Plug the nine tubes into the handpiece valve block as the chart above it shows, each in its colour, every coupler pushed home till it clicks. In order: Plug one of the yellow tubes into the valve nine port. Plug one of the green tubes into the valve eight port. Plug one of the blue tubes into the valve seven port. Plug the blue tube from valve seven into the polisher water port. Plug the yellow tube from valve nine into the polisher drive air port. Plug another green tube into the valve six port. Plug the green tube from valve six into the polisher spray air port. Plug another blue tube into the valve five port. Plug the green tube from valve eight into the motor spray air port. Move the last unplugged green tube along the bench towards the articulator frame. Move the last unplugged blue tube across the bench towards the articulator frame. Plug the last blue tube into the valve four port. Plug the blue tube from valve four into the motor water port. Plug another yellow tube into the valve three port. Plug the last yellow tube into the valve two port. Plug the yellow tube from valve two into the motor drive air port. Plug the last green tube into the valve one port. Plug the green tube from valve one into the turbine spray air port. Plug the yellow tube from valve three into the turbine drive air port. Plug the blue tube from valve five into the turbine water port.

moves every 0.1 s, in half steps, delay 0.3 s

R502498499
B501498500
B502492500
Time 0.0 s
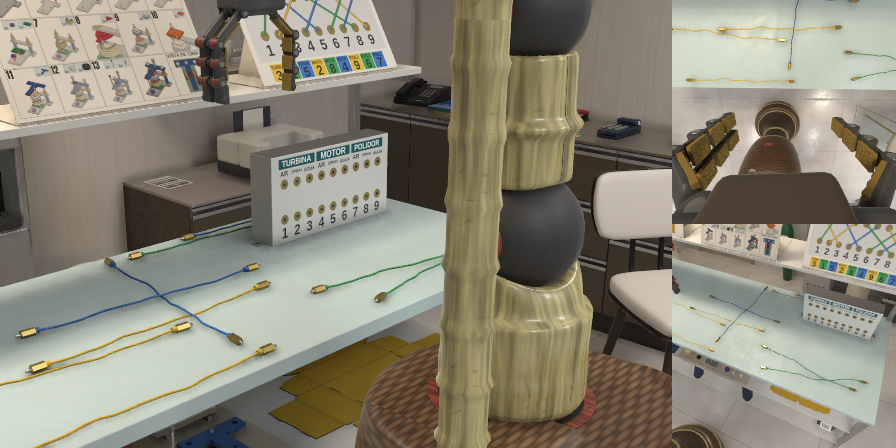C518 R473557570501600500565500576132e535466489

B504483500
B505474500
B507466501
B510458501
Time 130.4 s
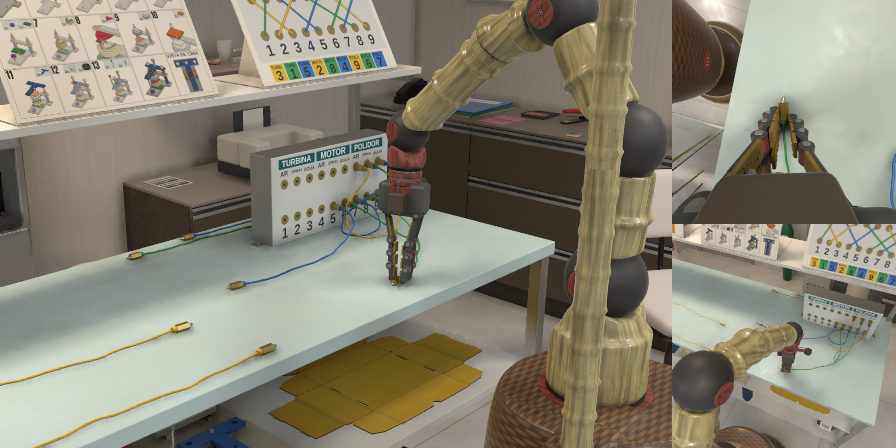C518 R534658661496600491408500540013e590528601

R491462541498528501500
R487466553498536501500
R488470557499538502500
R486470556499540502500
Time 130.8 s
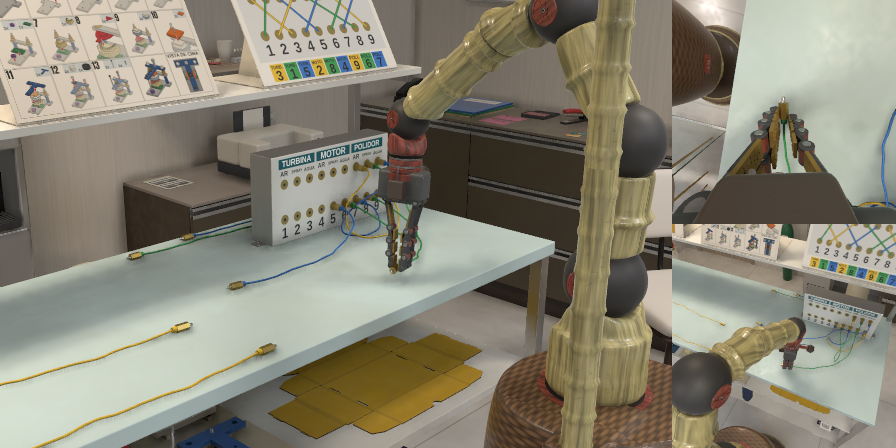C518 R533652665496600491412500547013e591527601

R487468554499540502500
R487466554499540502500
R489466555500540500500
R487462553499540502500
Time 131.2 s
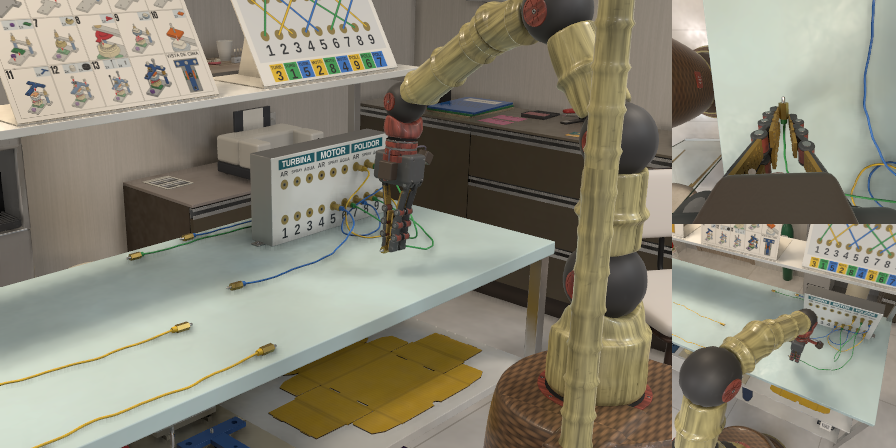C518 R531646676492599491427500568013e589528606

R488460551499540502500
R488458551499540502500
R488458551501540502500
R488460551501540502500
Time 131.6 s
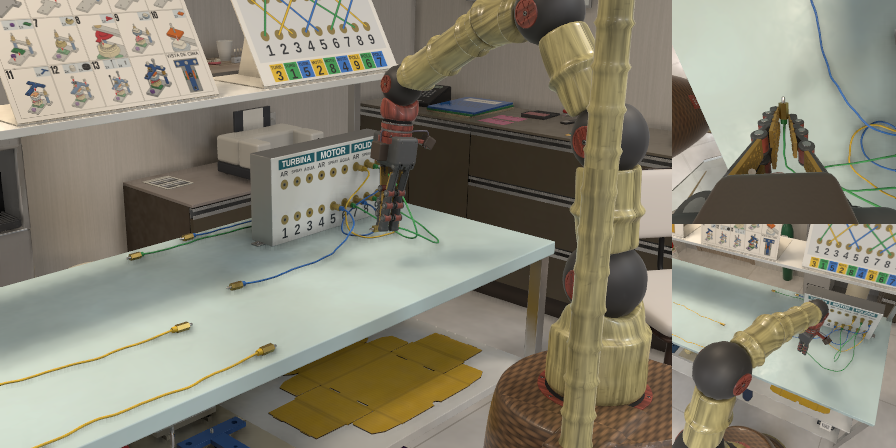C518 R527638689489599493453501588013e587529612

R488458551501540502500
R488458551499540502500
R488462551499540502500
R487466553501540502500
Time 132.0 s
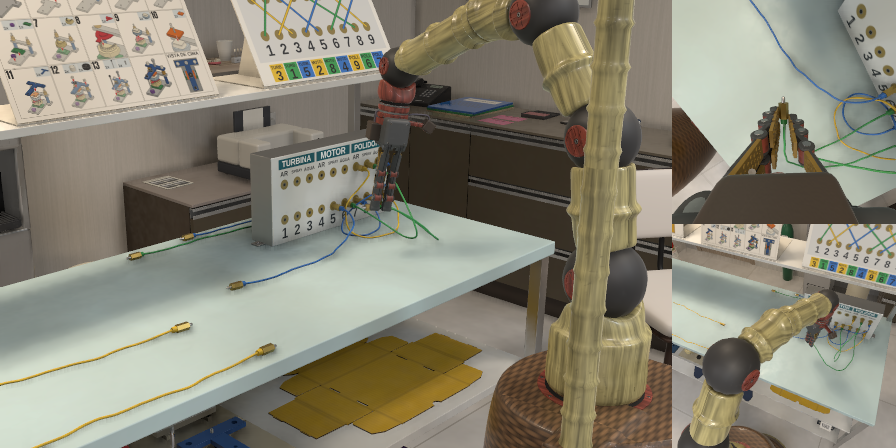C518 R525631698487599497476500597013e586530615

R487472554501540502500
R486478558501540502500
R485486560501540502500
R485490560501540502500
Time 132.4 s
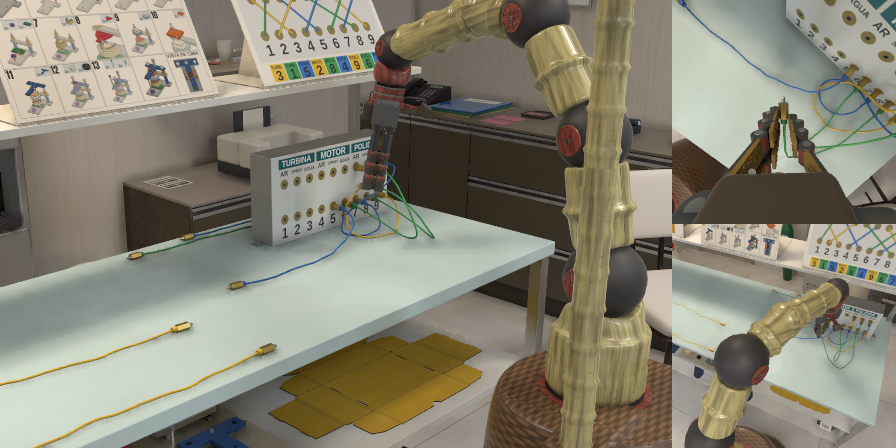C518 R522624709485599500505501600013e584532620

R484492558501540502500
R482500555502540501500
R480510550504540501500
R476518541504536501500
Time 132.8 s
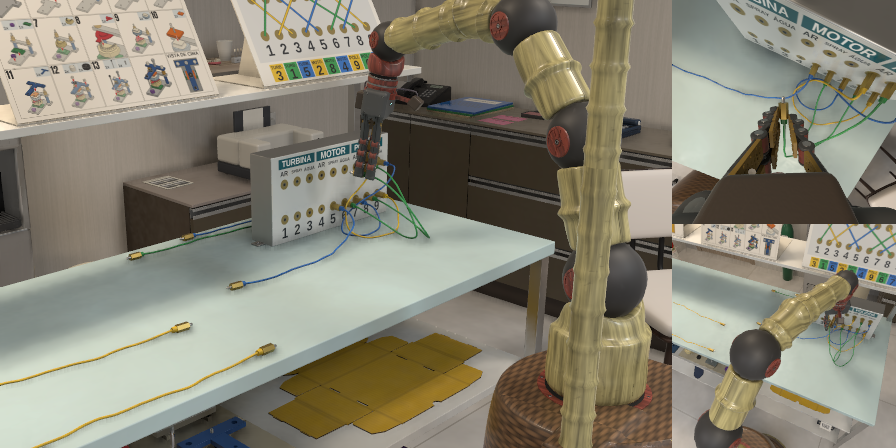C518 R518621724485599505537501593013e579537630

R472524532503532503500
R475522524501522502500
R478516519502514501500
R484506514502508501500
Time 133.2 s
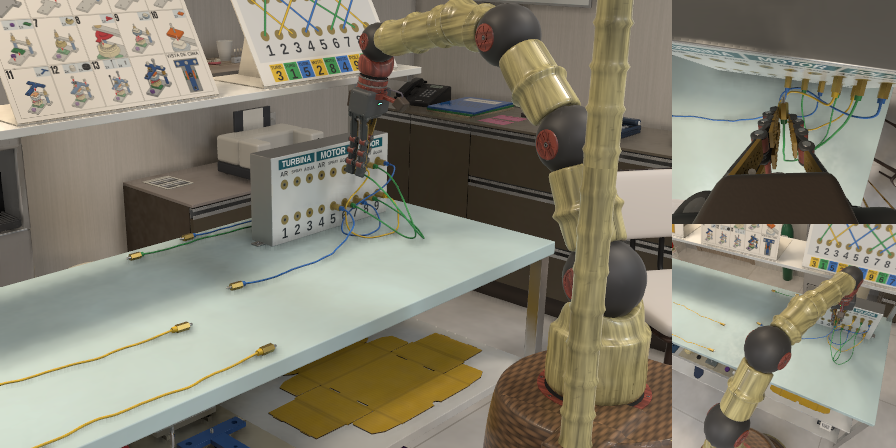C518 R515623733486599509558500581013e576541635

R490502507
hold
hold
hold
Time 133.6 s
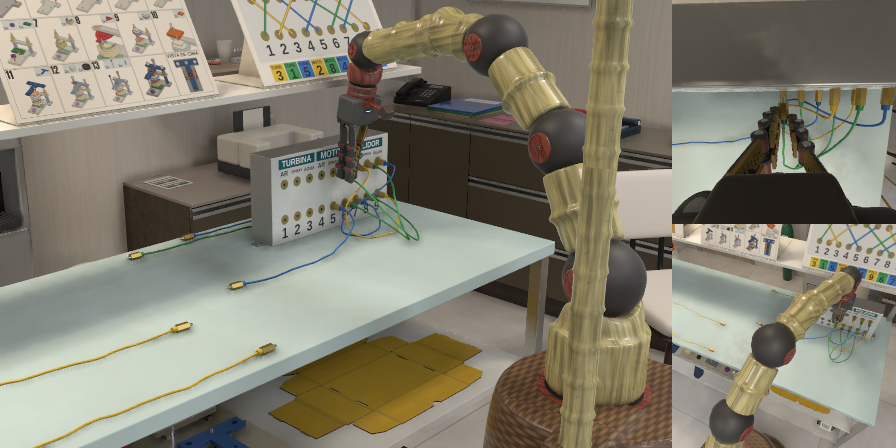C518 R510628738487599512568500573013e572546640

hold
hold
R499496496
hold
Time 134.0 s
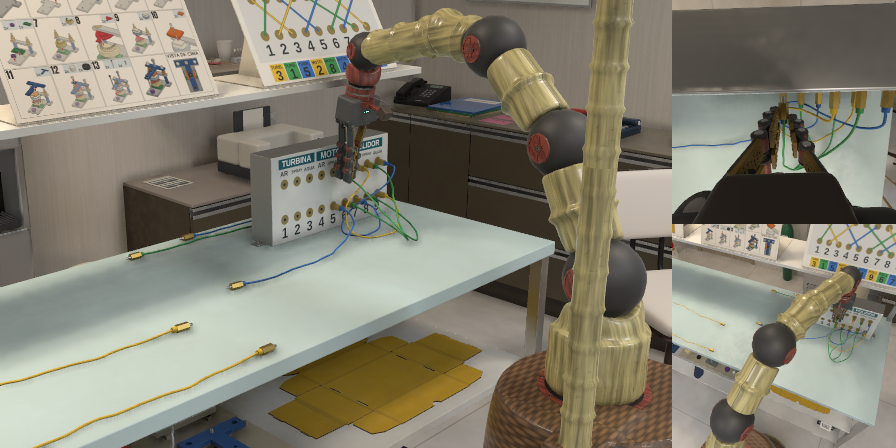C518 R509628738487598512568500574013e572546640

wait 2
R498496499
R493496502
R493496504
R493494504
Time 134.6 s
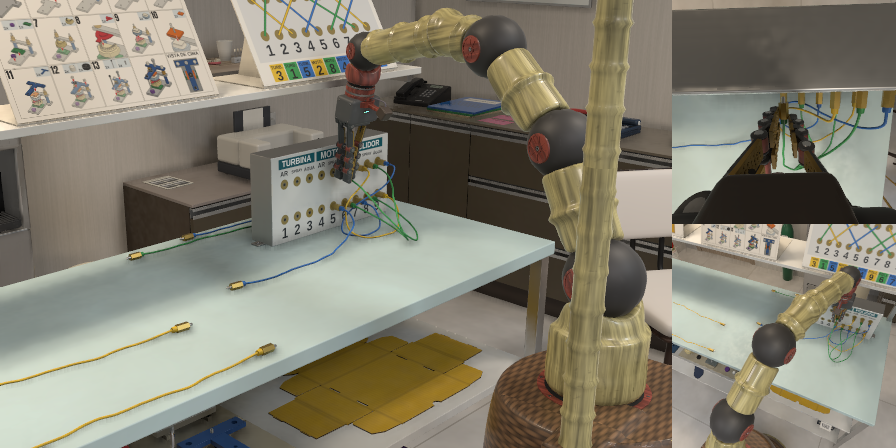C518 R509628738487598512568500574013e572546640

R493486504
R493480504
R492480506
R490482507
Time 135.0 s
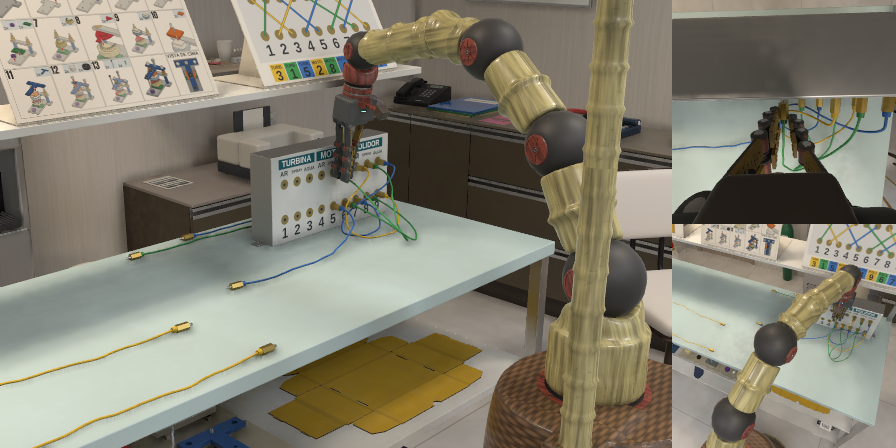C518 R508628739488599511568500574013e571547641

R490486507
R490490507
R490492507
R490492507
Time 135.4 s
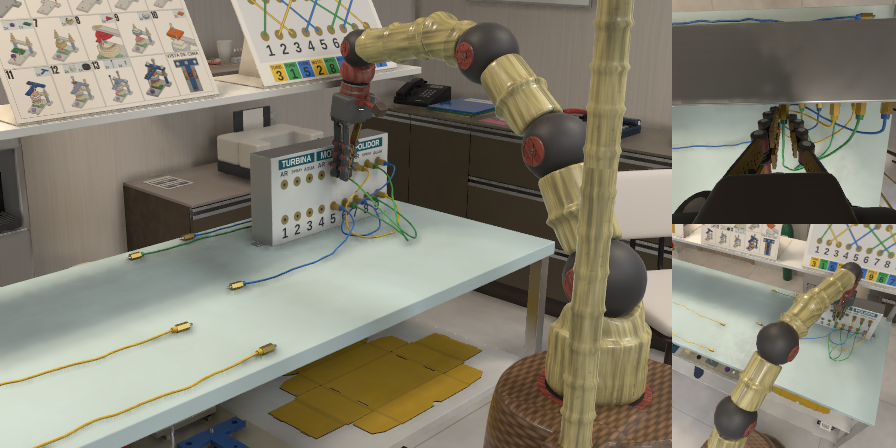C518 R507627740489599510568500574013e569549643

R492494506
hold
R490494507
hold
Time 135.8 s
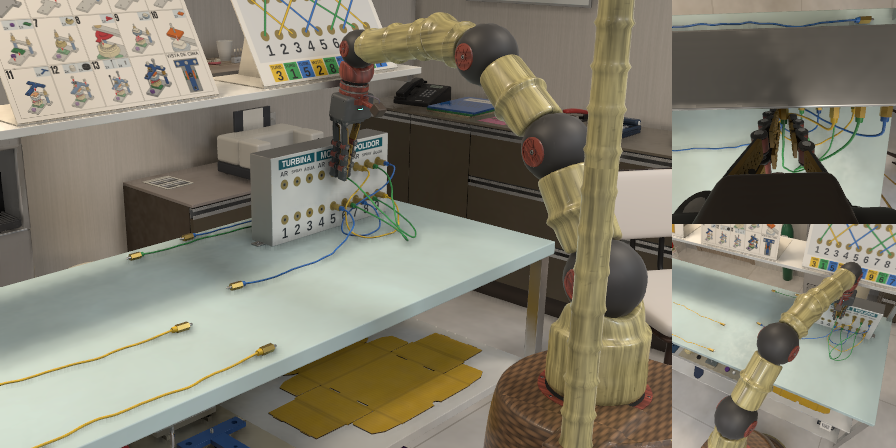C518 R506627741488599511568500574013e569550644

R487492509
R487492509505500505500
hold
hold
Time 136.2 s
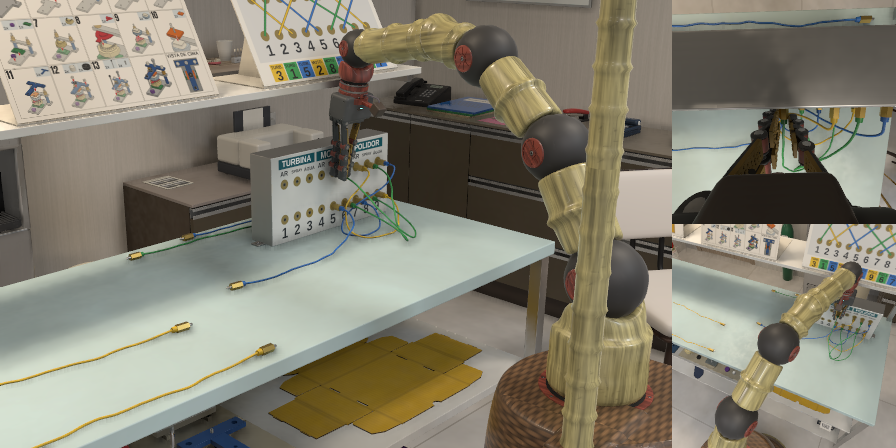C518 R506627741489599510568500574013e568551644

R495494503
R503494497
R504494495
hold
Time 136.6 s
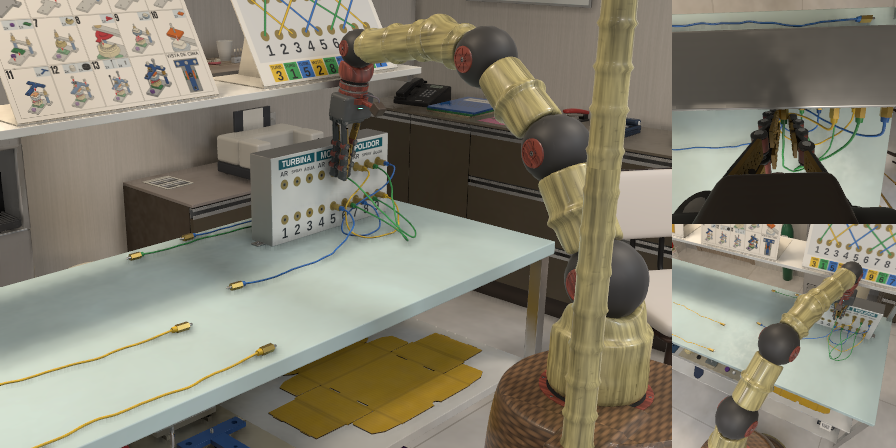C518 R506627741489599510568501574013e568551645

hold
R502492494502500501510
hold
hold
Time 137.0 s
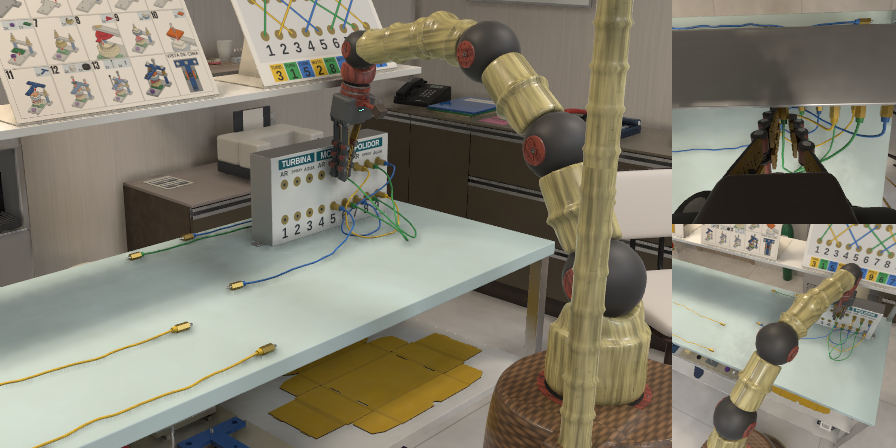C518 R506627741487598512568500574013e570548642

hold
hold
hold
R501500498
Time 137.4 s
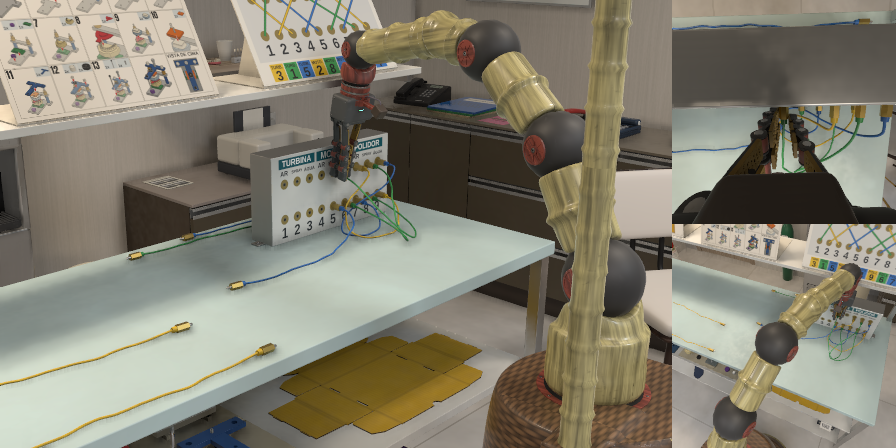C518 R507627740487598512568500574015e570548642

R504498495
R511492489
R521478477
R524466467499502502509
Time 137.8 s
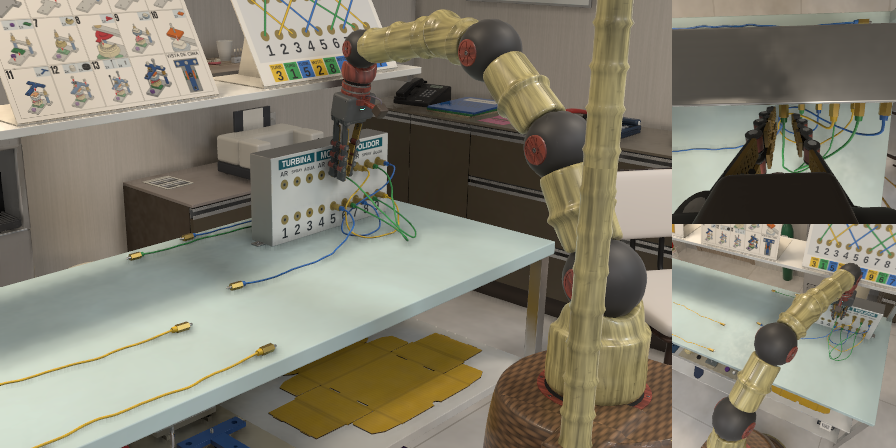C518 R507627740487598512568500574023e570548642

R517460455498508501500
R503464445493514502500
R481476433491524504500
R463490425488530507500
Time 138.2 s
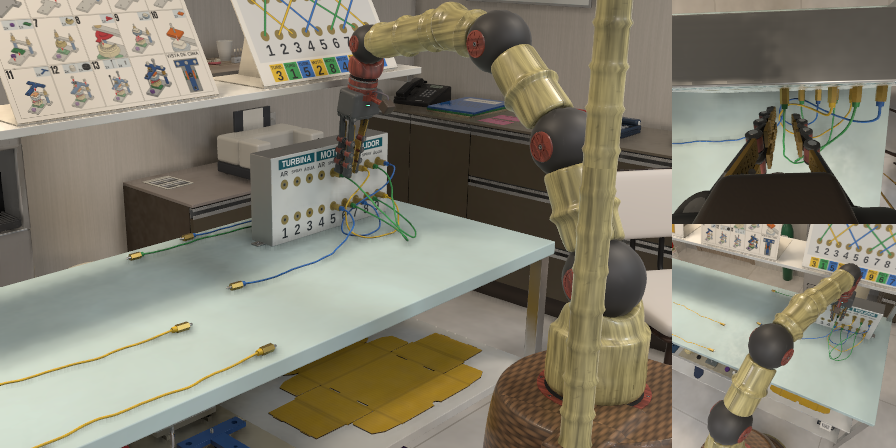C518 R511622734486598512569501572023e574542636

R451500422487536509500
R447504423487538511500
R442508426489538511500
R438512431489536511500
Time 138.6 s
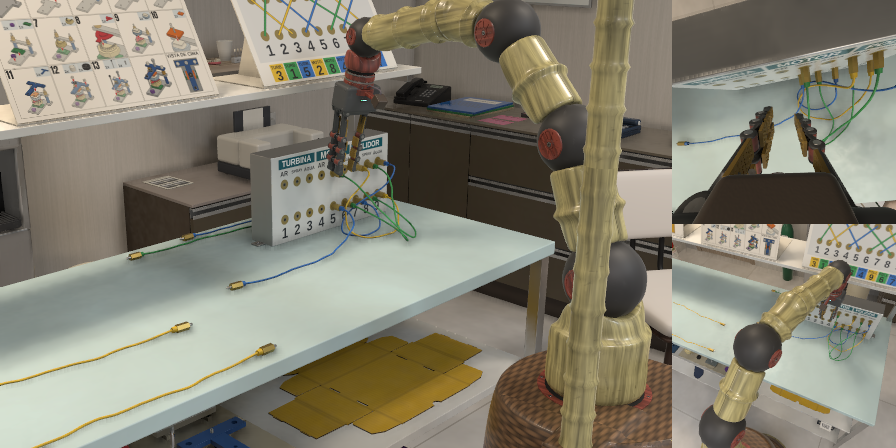C518 R504619720484598508582509556032e575537628

R434518438488536513500
R433524442490536514500
R430524445492536514500
R431524443493536517500
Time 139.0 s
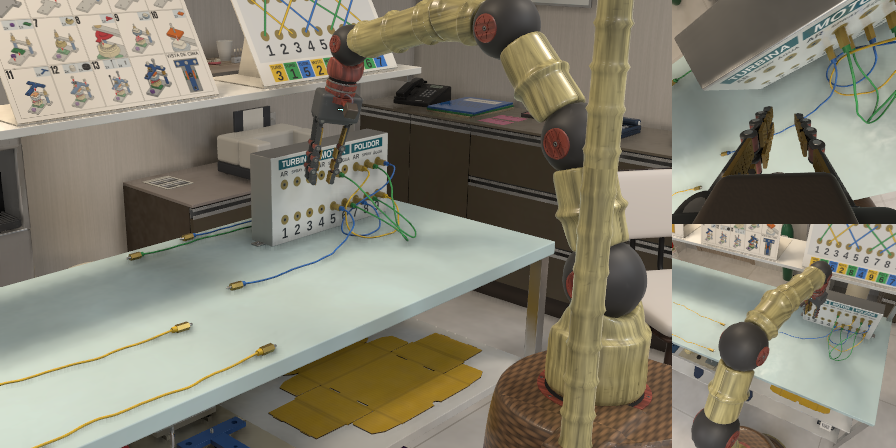C518 R493622707479598506592518534032e573536623

R430526445493538517500
R432526446495538517500
R429524457497536518500
R431526470498536516500
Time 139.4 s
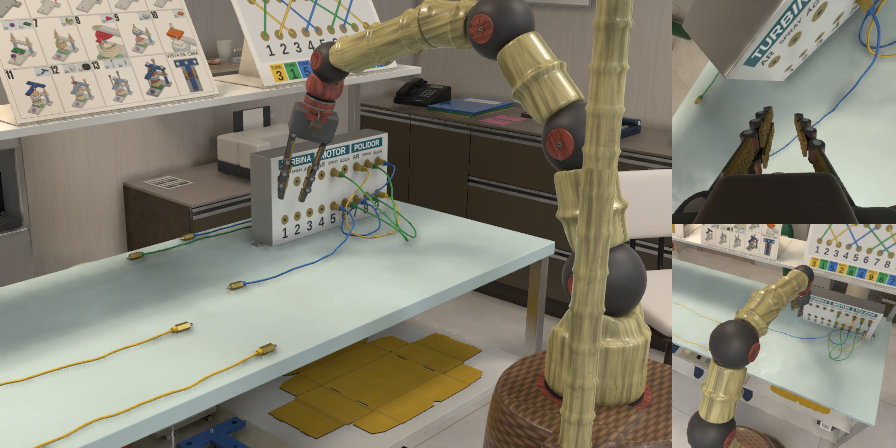C518 R479628696471595508596528508032e570535618

R433528496498536516500
R433532519500536516500
R433532539501536519500
R432534550503536518500
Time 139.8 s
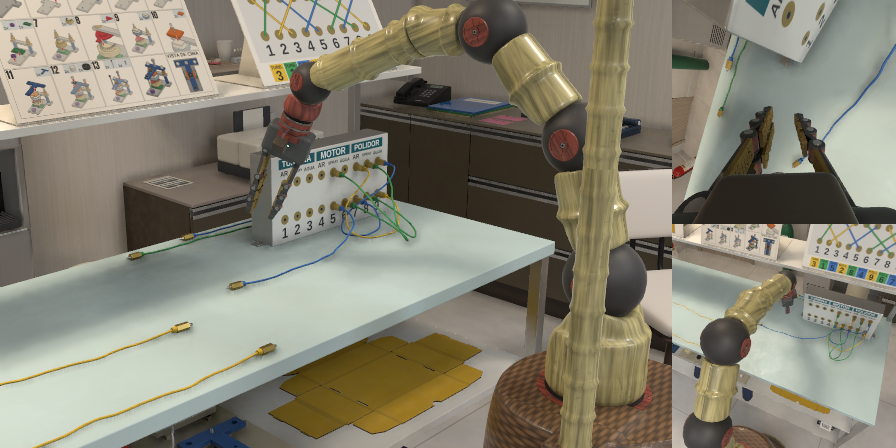C518 R462635689463592515589539479032e564537614

R435532554503536518500
R434532556506534516500
R434530556508534517500
R435528554508532515500
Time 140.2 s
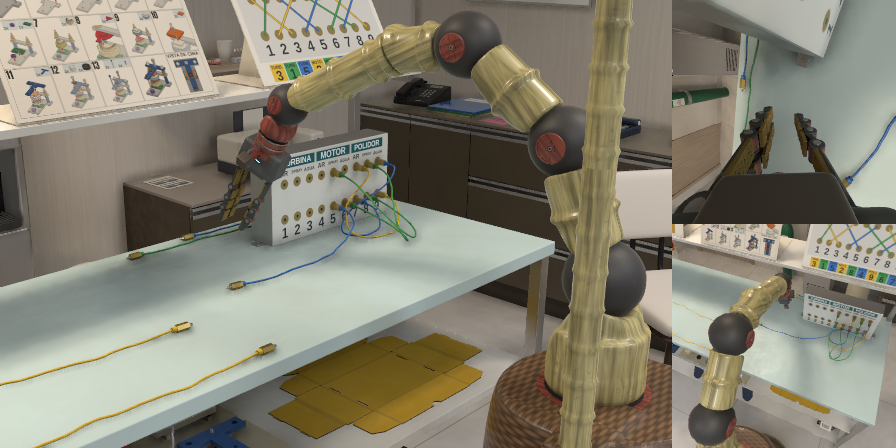C518 R449641696459588525578548460032e557542618

R439522554507524512500
R446516553506516508500
R453508549505510505500
R461502543
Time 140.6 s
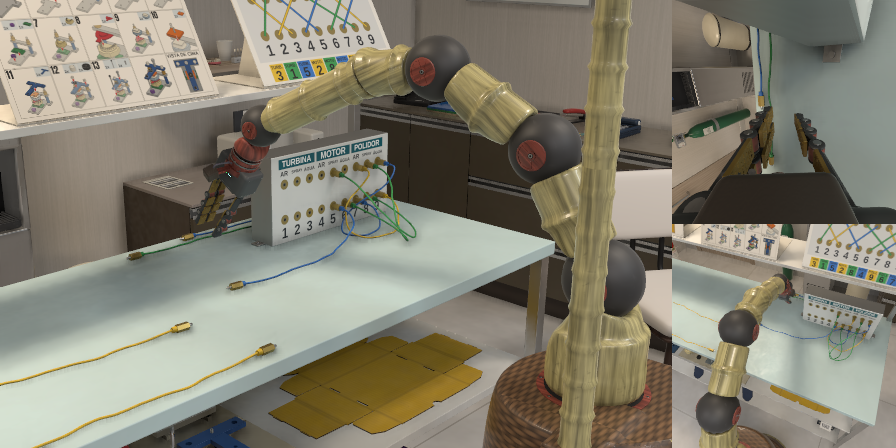C518 R435648707458583538562556445032e546553623

R472498532
R484496520
R495496509
R501494504
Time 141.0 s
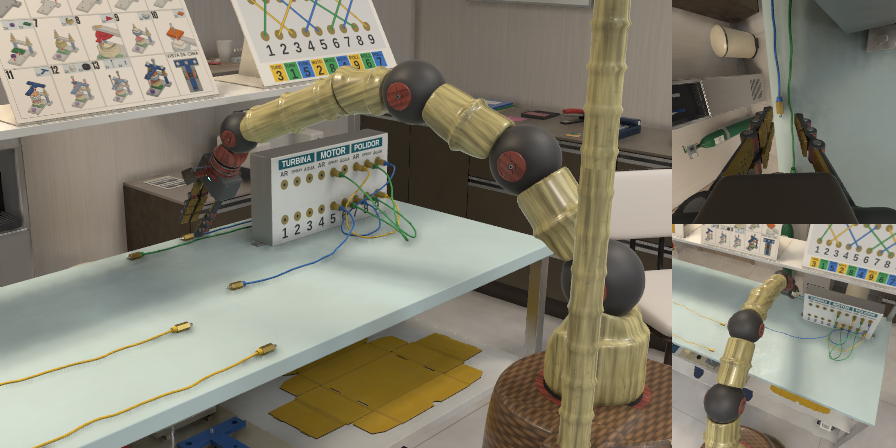C518 R425651717459581542557559443032e536565629

hold
hold
hold
hold
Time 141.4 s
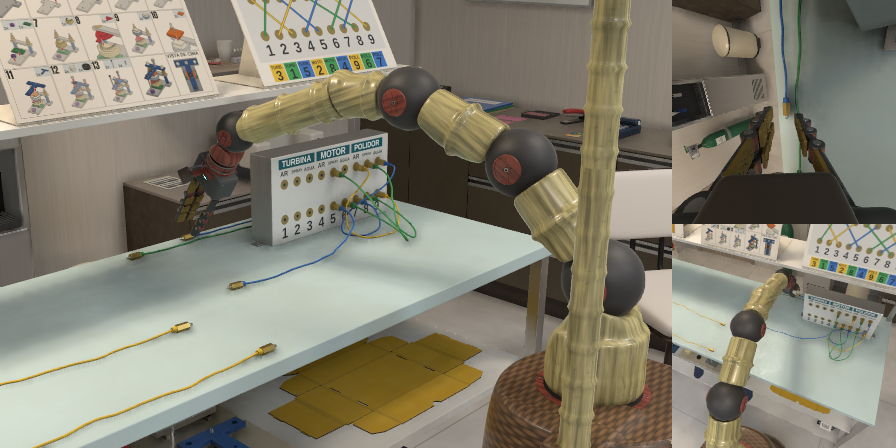C518 R424651718458581542557559443032e535566630

R504496501
R503494503
hold
R504496501
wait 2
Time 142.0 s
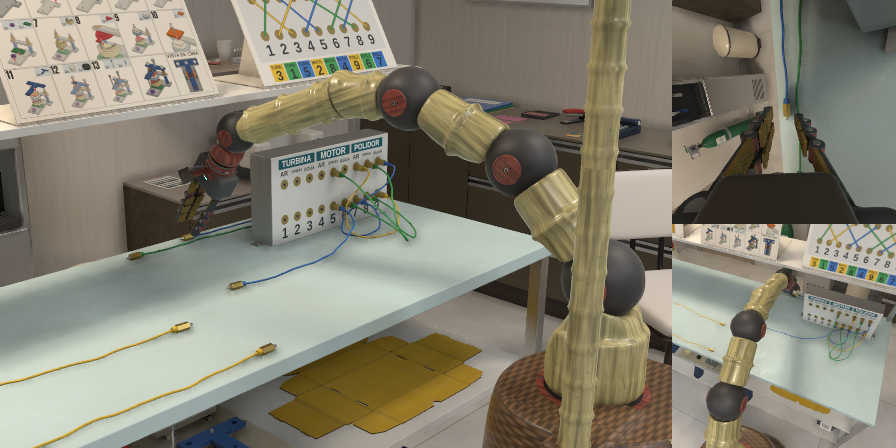C518 R424651719458580542557559443032e535566630

R502498501498500499489
R501500502
R502504507497500497500
R502508507495500496500
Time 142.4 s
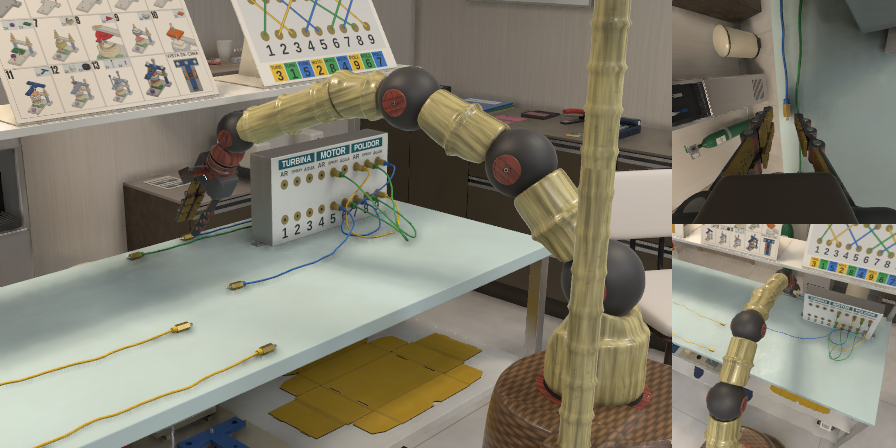C518 R424651719458581542557559443032e536566630

R500508508495500496500
R500508508495500495500
R500508508495500495500
R500510506495500496500
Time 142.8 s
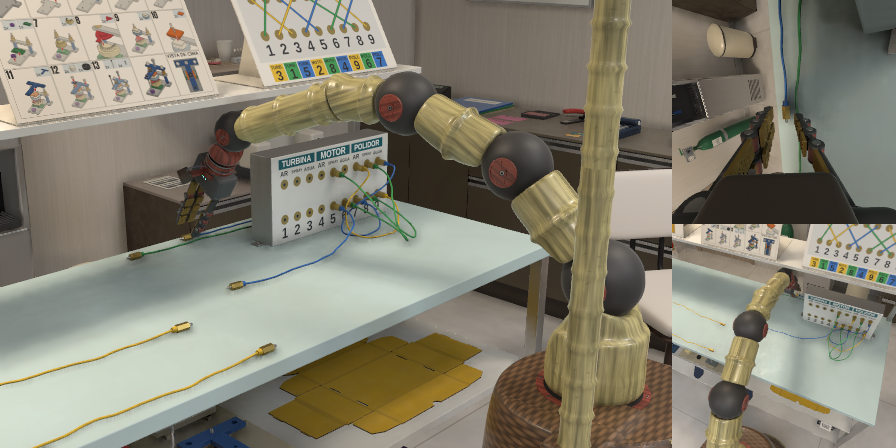C518 R423653720460583539559556441026e534570632

R498512508495500496500
R498512506495500495500
R499512504
R499508502497500497500
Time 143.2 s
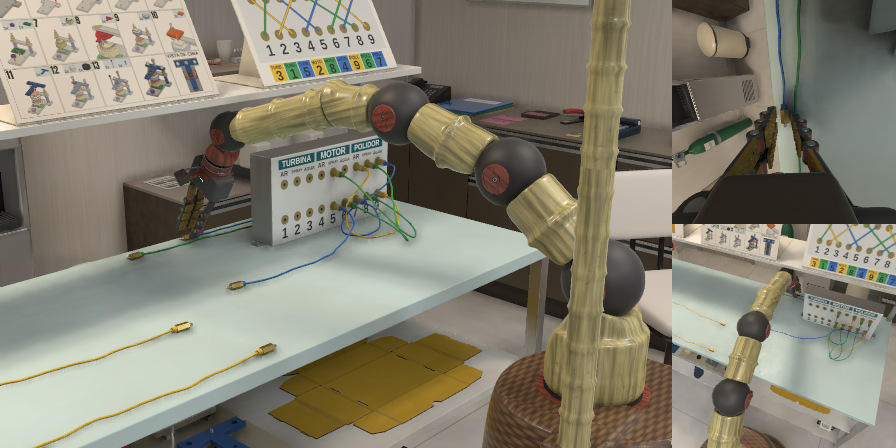C518 R422656722463586536561551439021e531575635

hold
hold
hold
R502504501500500500479
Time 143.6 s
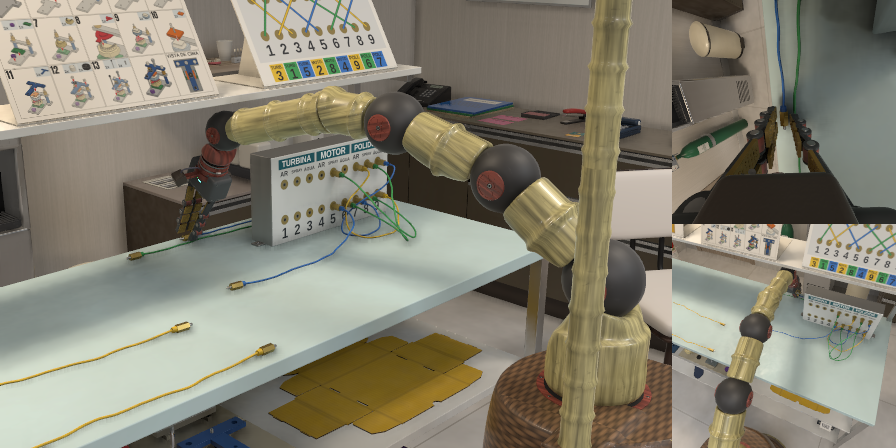C518 R422657722466587534562548438021e529578636

hold
hold
hold
hold
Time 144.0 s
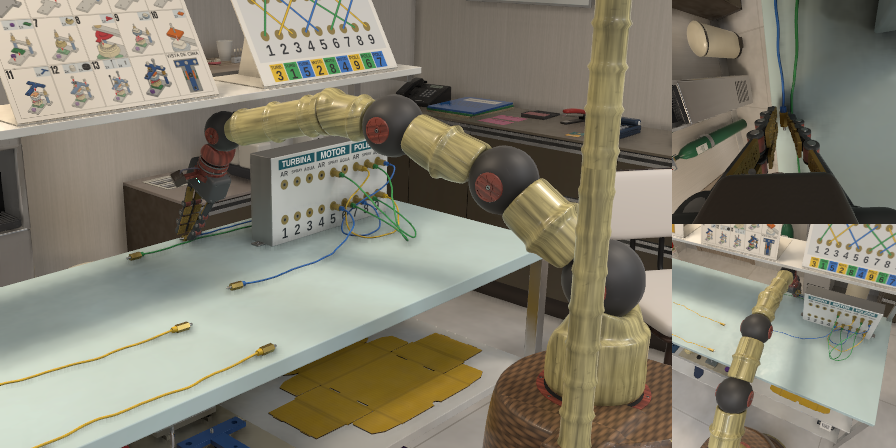C518 R422657722466588534562548438020e529580637

hold
hold
hold
hold
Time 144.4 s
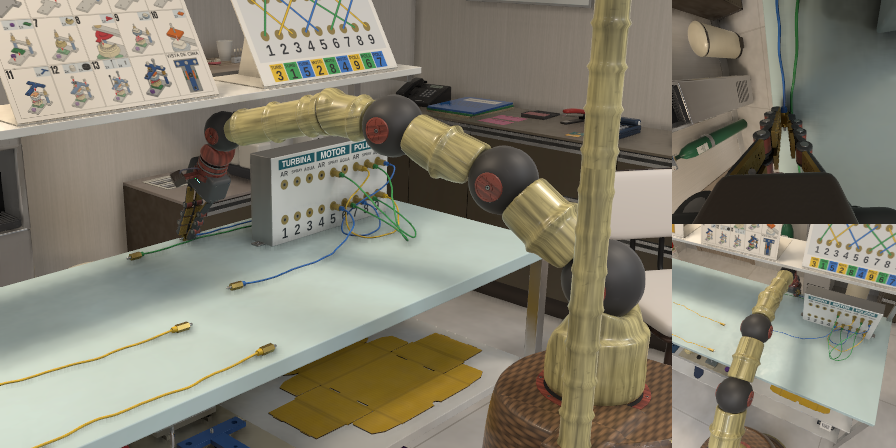C518 R421657723466588534562548438009e529580637

hold
hold
R504500499
R504502499
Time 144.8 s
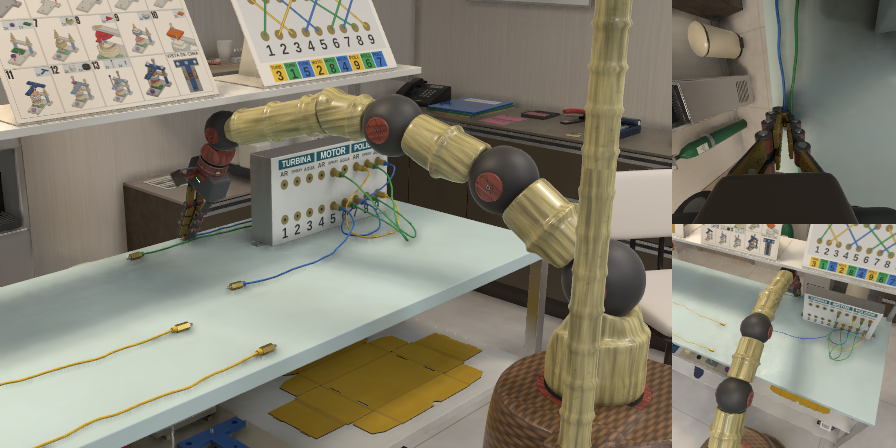C518 R422657722466588534562548438000e529580637

hold
hold
R504496499500500500500
hold
hold
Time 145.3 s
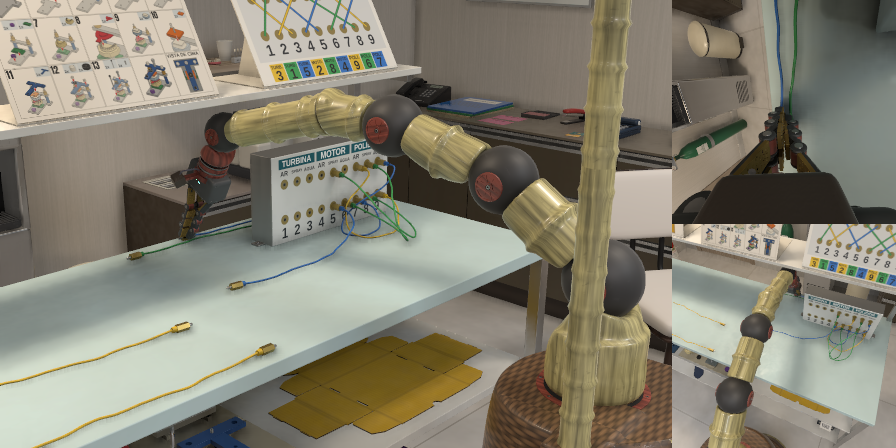C518 R422658722466588534562548438000e529580637

hold
hold
hold
hold
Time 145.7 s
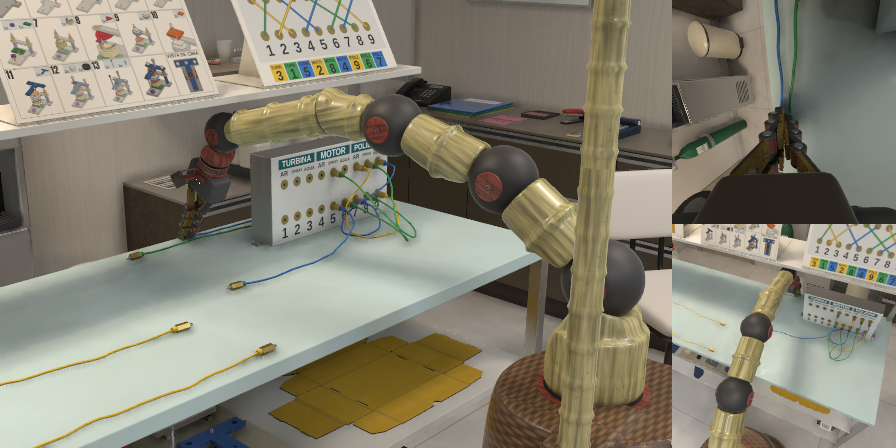C518 R422658723466588534562548438000e529579637

R505498497
R508500494
R516502488
R522502481
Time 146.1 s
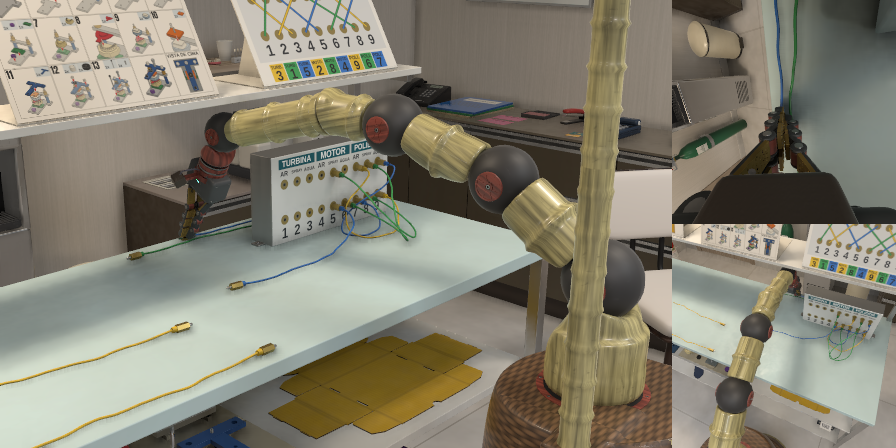C518 R422658722466588534562548438000e529579637

R522494481501500502500
R516482486505500505528
R510470494509500511500
R502466501511500511500
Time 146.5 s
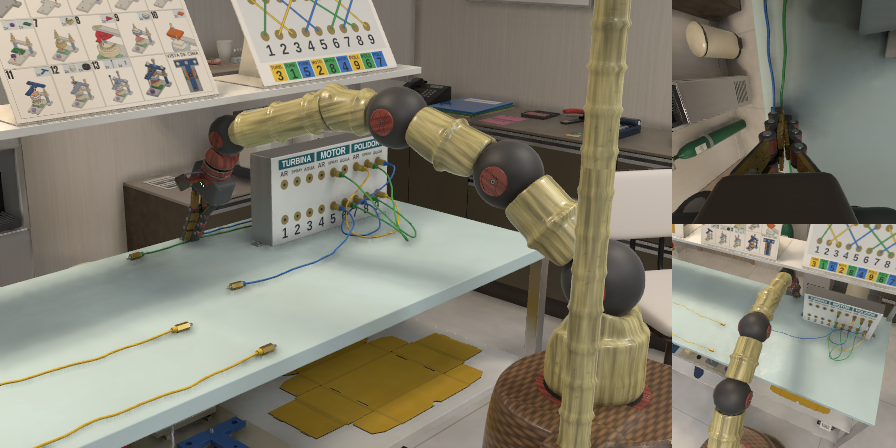C518 R425659720466588534562548438000e531576635

R491472510508500508500
R486484515
R487494515
R493494510
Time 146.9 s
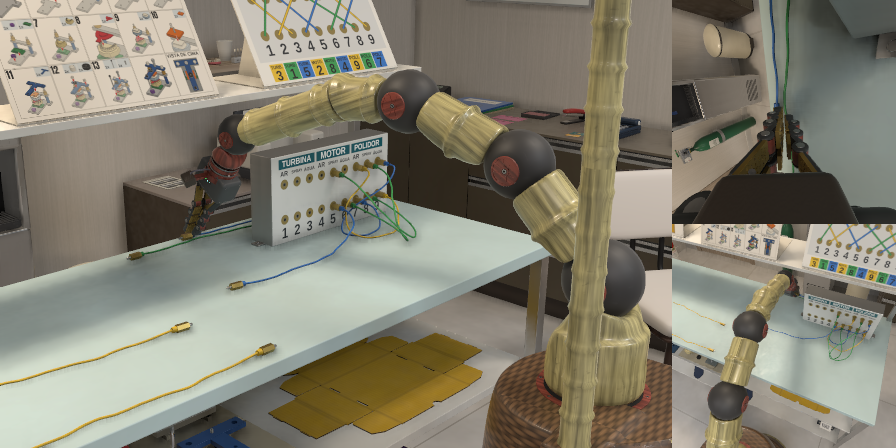C518 R425653719460582540558557442005e535568631

hold
R502492501
hold
hold
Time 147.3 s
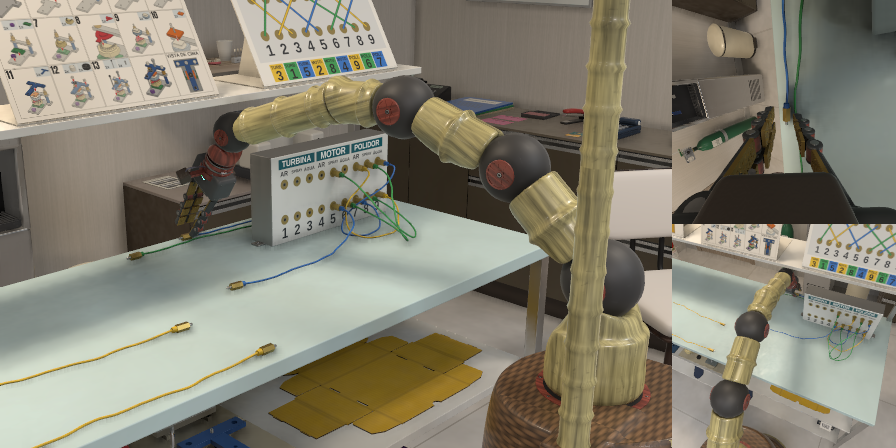C518 R422652722460582540558557442028e534571633

hold
hold
R498496491
R491494481
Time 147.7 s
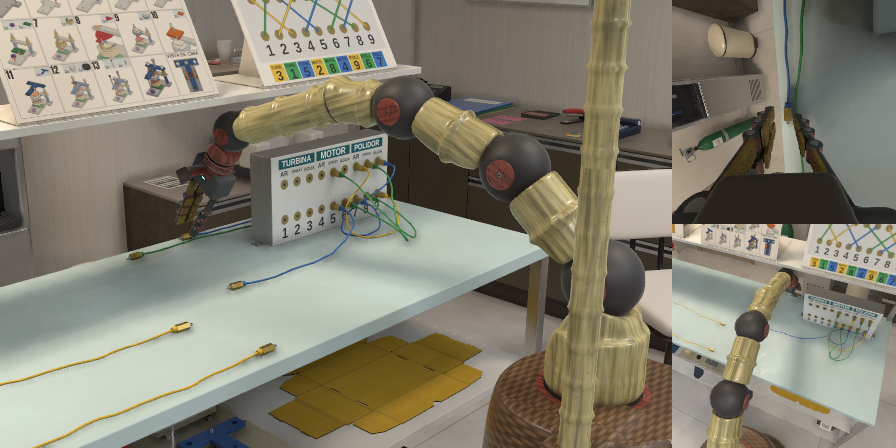C518 R422652722460582540558557442028e533571633

R478494461
R468494443500498500500
R460494429
R456492426498498499500
R454490421498498499500
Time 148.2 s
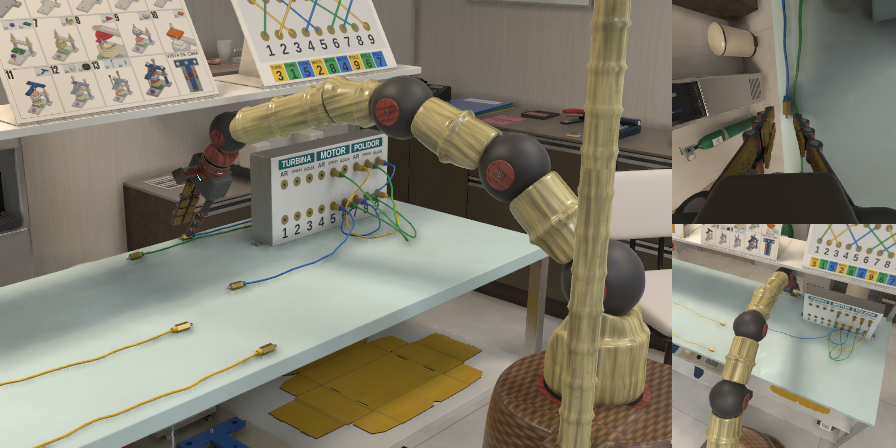C518 R420652718460582540558557442028e532570631

R453492423498496499500
R458494428
R463494438498498499500
R474494453
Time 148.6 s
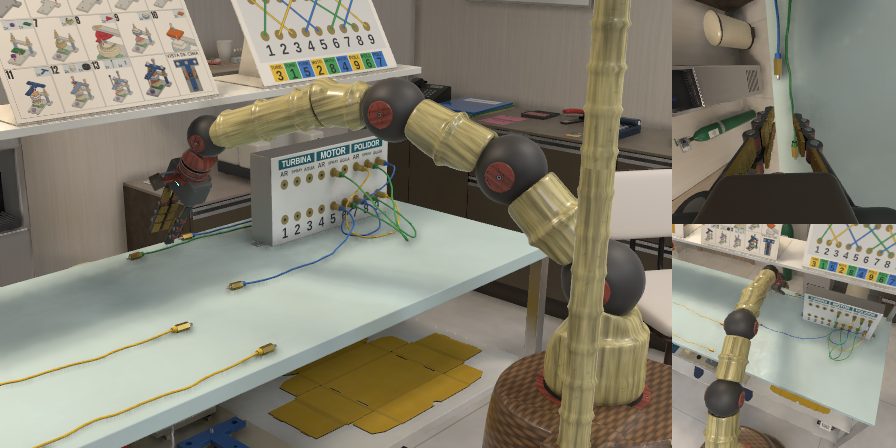C518 R410651703459583539559556442028e528570624

R486494469
R496494484
R501494496
hold
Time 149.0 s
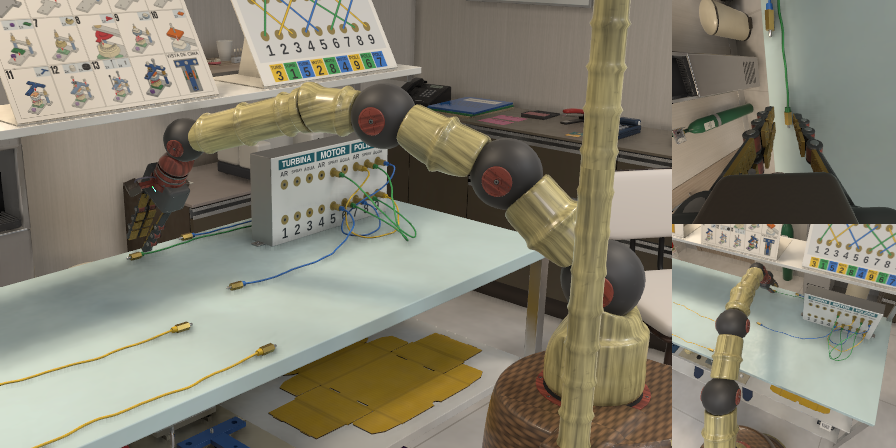C518 R402651690459583538560556443028e524572618

hold
R501500504499498498495
R500506508495498495500
R496516513492498492500
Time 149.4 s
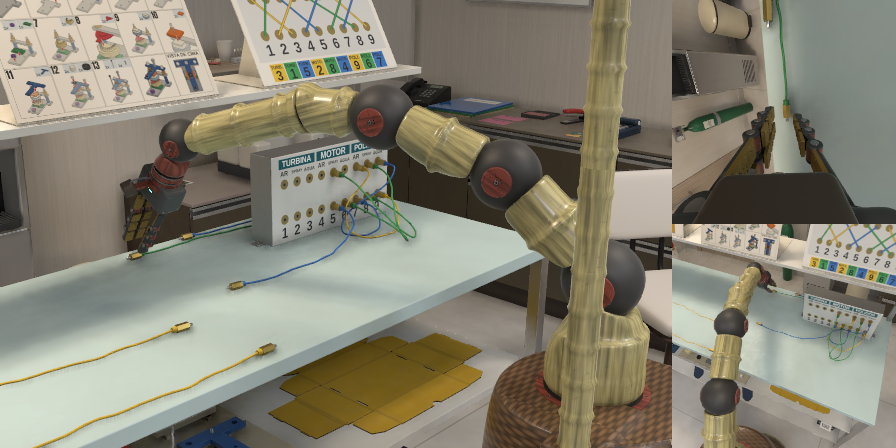C518 R401651688459583538560556443028e523572618

R494522515491498489500
R495522511492498492500
R496520505493498494500
R501512502495500496500
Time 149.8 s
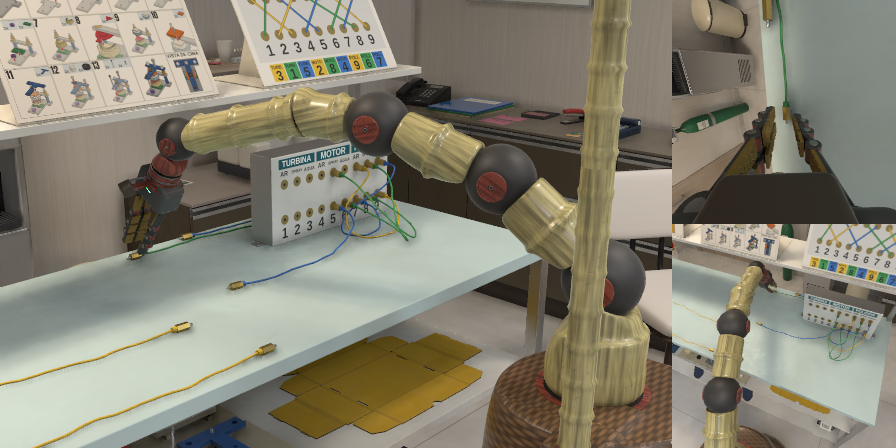C518 R400653690463586534564550442023e519580621

R501508502497500497500
hold
R504506501
hold
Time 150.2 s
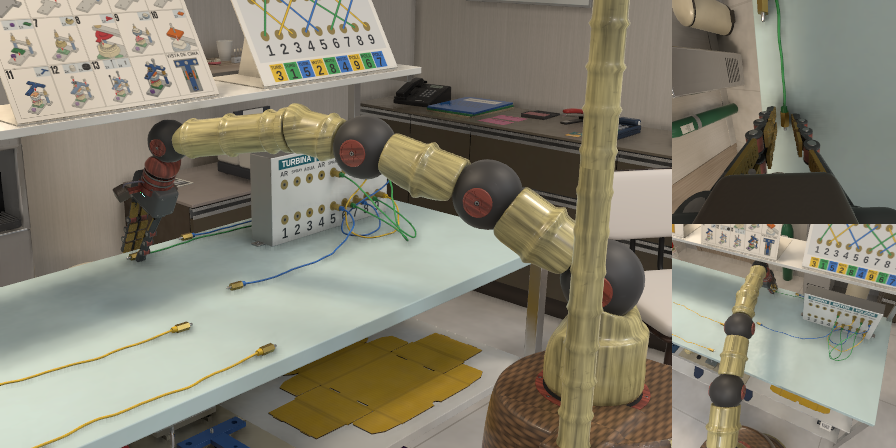C518 R399657691467590529566544440023e516588624

R504506501500500500477
hold
hold
hold
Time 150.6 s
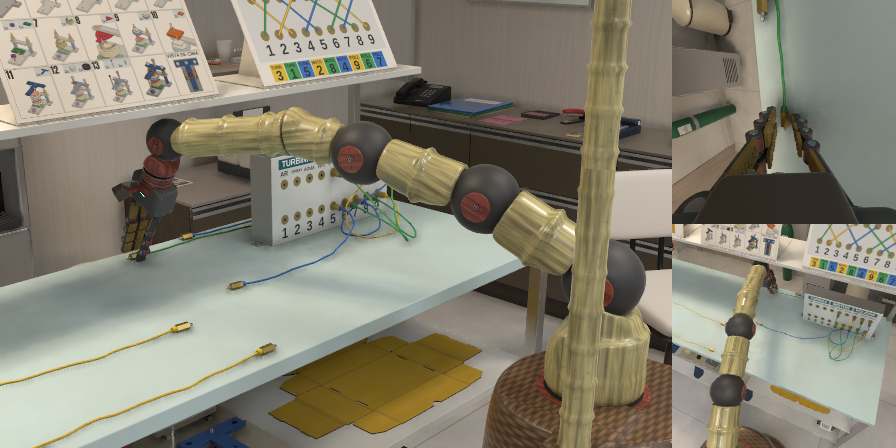C518 R399657691467590529567544440023e515589624

hold
R504506501
hold
hold
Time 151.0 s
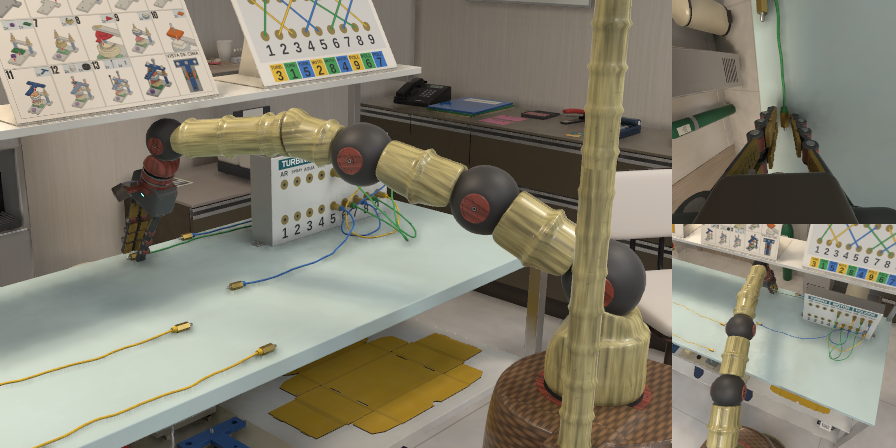C518 R399658691468590529567543440018e515590624

hold
hold
hold
hold
